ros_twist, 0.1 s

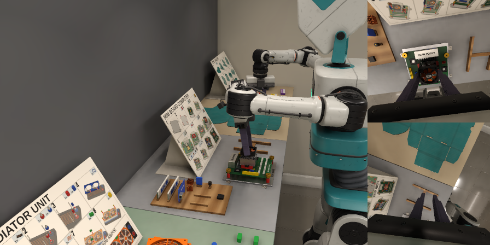R 370 -310 168, 0 0 -100, -97 -23 0, 26. L 371 0 104, -18 0 -98, 1 -100 0, 59. Base. Camera 190 1304 722, 31 -88 -36, -95 -32 -3

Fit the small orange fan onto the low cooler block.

right_twist: {linear: {x: 0.000, y: 0.000, z: 0.000}, angular: {x: 0.00, y: 0.00, z: 0.00}}
right_gripper: {position: 0.026}
left_twist: {linear: {x: 0.000, y: 0.000, z: -0.019}, angular: {x: 0.00, y: 0.00, z: 0.00}}
left_gripper: {position: 0.049}
cmd_vel: {linear: {x: 0.000, y: 0.000}, angular: {z: 0.00}}
